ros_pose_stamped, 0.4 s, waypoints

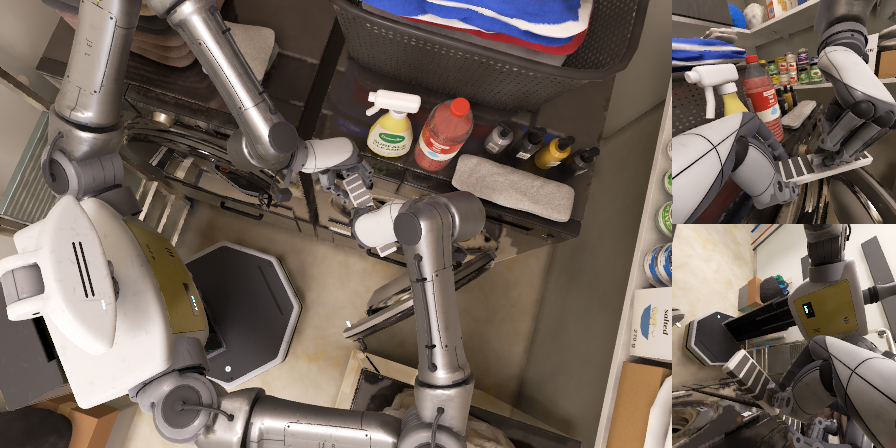R 515 -65 1234, 12 49 -86, -99 3 -12, 0, tips 17 38 133, 18 56 135, 7 48 69, -11 46 61. L 524 -2 1230, 20 -44 -87, -98 0 -22, 21, tips 14 -22 134, 16 -71 136, 7 -49 68, -11 -47 60. Camera 374 -203 2136, 9 17 -98, 89 -46 0
right_pose: {position: {x: 0.5148, y: -0.0651, z: 1.2344}, orientation: {x: -0.682, y: 0.683, z: 0.135, w: 0.226}}
right_gripper: {position: 0.0000}
right_thumb: {thumb_x: 0.0166, thumb_y: 0.0384, thumb_z: 0.1334}
right_index: {index_x: 0.0182, index_y: 0.0559, index_z: 0.1352}
right_middle: {middle_x: 0.0069, middle_y: 0.0476, middle_z: 0.0687}
right_ring: {ring_x: -0.0108, ring_y: 0.0455, ring_z: 0.0607}
left_pose: {position: {x: 0.5240, y: -0.0020, z: 1.2298}, orientation: {x: 0.668, y: -0.701, z: 0.237, w: 0.084}}
left_gripper: {position: 0.0210}
left_thumb: {thumb_x: 0.0139, thumb_y: -0.0224, thumb_z: 0.1343}
left_index: {index_x: 0.0162, index_y: -0.0706, index_z: 0.1358}
left_middle: {middle_x: 0.0072, middle_y: -0.0487, middle_z: 0.0679}
left_ring: {ring_x: -0.0112, ring_y: -0.0466, ring_z: 0.0596}

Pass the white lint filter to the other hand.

right_pose: {position: {x: 0.5150, y: -0.0652, z: 1.2346}, orientation: {x: -0.682, y: 0.682, z: 0.135, w: 0.226}}
right_thumb: {thumb_x: 0.0195, thumb_y: 0.0670, thumb_z: 0.1205}
right_index: {index_x: 0.0240, index_y: 0.0258, index_z: 0.1190}
right_middle: {middle_x: 0.0069, middle_y: 0.0483, middle_z: 0.0674}
right_ring: {ring_x: -0.0108, ring_y: 0.0471, ring_z: 0.0602}
left_pose: {position: {x: 0.5238, y: -0.0017, z: 1.2299}, orientation: {x: 0.667, y: -0.701, z: 0.237, w: 0.085}}
left_gripper: {position: 0.0265}
left_thumb: {thumb_x: 0.0133, thumb_y: -0.0183, thumb_z: 0.1340}
left_index: {index_x: 0.0166, index_y: -0.0771, index_z: 0.1359}
left_middle: {middle_x: 0.0072, middle_y: -0.0482, middle_z: 0.0699}
left_ring: {ring_x: -0.0112, ring_y: -0.0462, ring_z: 0.0611}
